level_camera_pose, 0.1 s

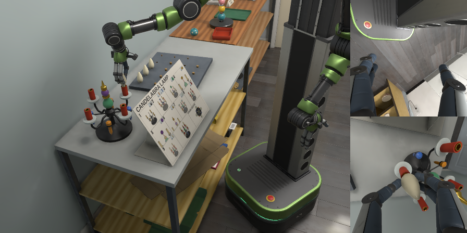R -306 795 1302, -7 97 -23, -25 -24 -94, 25, tips 0 -21 145, 12 21 146, -12 21 146. L 589 1073 1144, 33 92 21, 78 -39 49, 126, tips 0 75 145, 12 -74 147, -12 -74 147. Base. Camera 1810, -5 62 78, 100 7 0
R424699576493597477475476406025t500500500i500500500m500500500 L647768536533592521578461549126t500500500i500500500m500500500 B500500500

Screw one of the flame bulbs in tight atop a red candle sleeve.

R424699575482597485425476439010t500517493i500486495m500486495
